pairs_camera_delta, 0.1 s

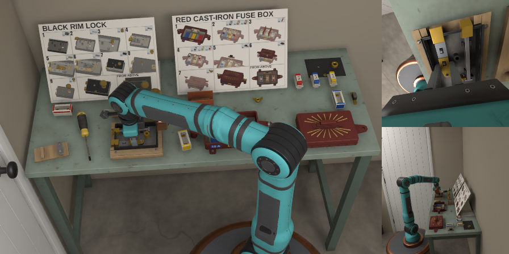R -197 47 1859, 5 62 79, -7 -78 62, 21. Camera 1521, -4 -62 -78

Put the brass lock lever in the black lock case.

position x=+0 y=+0 z=+0 rotation rx=+0.2 ry=-0.3 rz=+0.2 grip=+15
